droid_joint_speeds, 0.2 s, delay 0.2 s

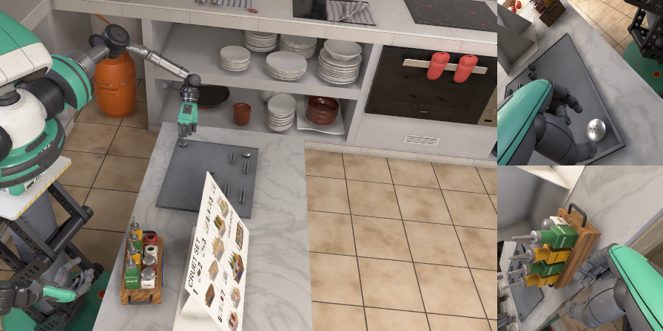R joints -52 67 24 126 121 -37 52, 322 -194 139, -2 100 -7, 68 -4 -74, 30, tips 15 24 125, 21 70 125, 4 69 125, -12 70 122, -28 72 109. L joints 33 97 -67 76 146 -71 -117, 279 550 61, -1 -1 -100, -25 97 0, 29, tips 15 -17 124, 15 -77 126, 6 -44 74, -10 -40 66, -21 -39 60. Torso joints 347. Base. Camera 917 -818 1232, -19 73 -66, 94 32 9

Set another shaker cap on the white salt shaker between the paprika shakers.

[-0.01, -0.01, 0.01, 0.00, 0.00, -0.01, -0.01, 0.68, 0.000, 0.000, 0.000, 0.000, 0.000, 0.000, 0.000, 0.000, 0.000, 0.000, 0.000, 0.000, 0.000, 0.000, 0.000, -0.07, -0.18, -0.08, -0.18, 0.05, 0.10, -0.12, 0.70, 0.000, 0.000, 0.000, 0.000, 0.000, 0.000, 0.000, 0.000, 0.000, 0.000, 0.000, 0.000, 0.000, 0.000, 0.000, 0.000, 0.000, 0.000, 0.00]
